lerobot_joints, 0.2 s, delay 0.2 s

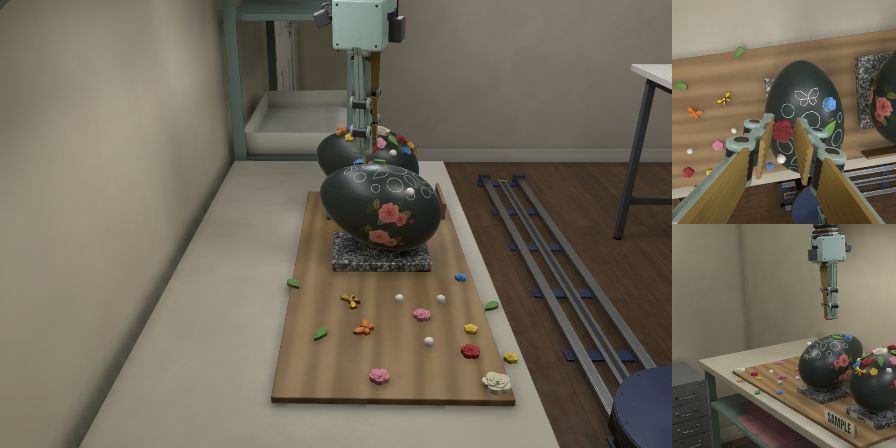R joints -16 47 64 -4 71 32, 952 238 1133, -1 -7 -100, -27 -96 6, 27. Torso joints 149. Base. Camera 965 1257 1446, 4 -90 -43, -100 -4 -1
{"j1.pos": -15.7, "j2.pos": 46.7, "j3.pos": 63.6, "j4.pos": -3.7, "j5.pos": 71.2, "j6.pos": 32.4, "grip.pos": 16, "t1.pos": 149.4, "forward.pos": 0.0, "left.pos": 0.0, "turn_left.pos": 0.0}

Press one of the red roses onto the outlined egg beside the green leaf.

{"j1.pos": -13.8, "j2.pos": 45.9, "j3.pos": 67.5, "j4.pos": -5.1, "j5.pos": 68.7, "j6.pos": 8.5, "grip.pos": 12, "t1.pos": 149.3, "forward.pos": 0.0, "left.pos": 0.0, "turn_left.pos": 0.0}
